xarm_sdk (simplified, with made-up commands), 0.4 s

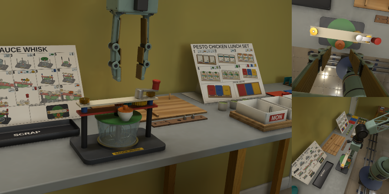R 249 -544 1116, 0 -1 -100, -100 0 0, 60. Base. Camera 651 259 1303, -48 -83 -28, -87 48 6
arm.set_servo_cartesian([248.5, -544.1, 1116.1, -180.0, -0.5, -90.1])
arm.set_gripper_position(291)
base.move(0.0, 0.0, 0.0)

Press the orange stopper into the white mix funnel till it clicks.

arm.set_servo_cartesian([227.5, -497.5, 1153.7, -180.2, 0.0, -90.1])
base.move(0.0, -0.1, 0.0)
